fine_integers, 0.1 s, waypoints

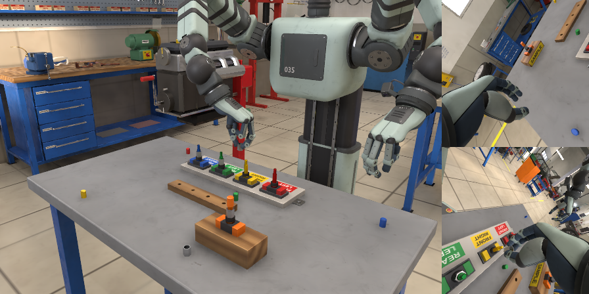R 417 10 119, -1 1 -100, -29 96 1, 7, tips 13 30 104, 20 49 105, 5 50 105, -8 36 47. L 433 349 152, -1 0 -100, -97 26 1, 22, tips 12 -22 105, 20 -56 105, 5 -56 105, -9 -34 55. Base. Camera 1074 538 411, -70 -63 -34, -67 74 0
41683,984,11933,4626,-31031,-157,683,1265,2972,10358,1969,4856,10496,540,4973,10521,-819,3568,4728,43278,34929,15239,19038,-24892,-26,2180,1248,-2183,10467,2029,-5642,10508,547,-5604,10471,-854,-3397,5521,0,0,0

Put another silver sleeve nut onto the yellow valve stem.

40966,2324,10479,5323,-30989,-195,0,1357,3693,10084,1906,4505,10358,511,4577,10369,-816,3414,4804,43288,34843,15257,19041,-24900,-42,2138,1282,-2241,10378,2027,-5648,10506,543,-5549,10464,-854,-3427,5495,70,49,8
